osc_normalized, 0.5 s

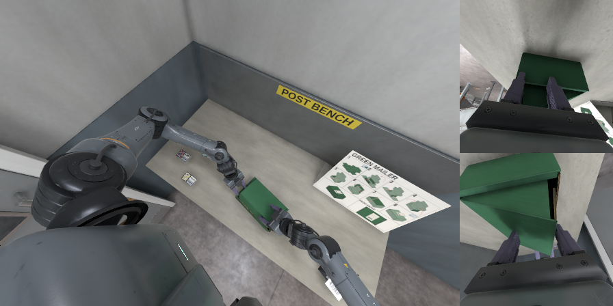R 358 -49 136, -3 57 -82, -100 -6 -1, 71. L 344 129 90, 2 -51 -86, 100 3 1, 45. Base. Camera 199 45 943, 26 30 -92, 76 -65 0

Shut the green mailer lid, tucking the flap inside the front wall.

[-0.094, -0.008, -0.159, -0.008, 0.001, -0.004, -0.78, 0.000, 0.000, 0.000, 0.000, 0.000, 0.000, 0.03, 0.000, 0.000, 0.000]
